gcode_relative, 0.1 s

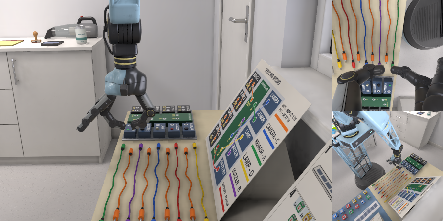R 534 58 85, -2 1 -100, -94 33 2, 13, tips 0 -19 158, 30 125 156, 0 17 160, -30 125 156. Base. Camera 339 -862 463, 30 89 -33, 95 -33 -2

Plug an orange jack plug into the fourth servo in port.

G91 G1 X0.1 Y0.0 Z-4.9 A0.0 B0.0 C0.0 S12.7
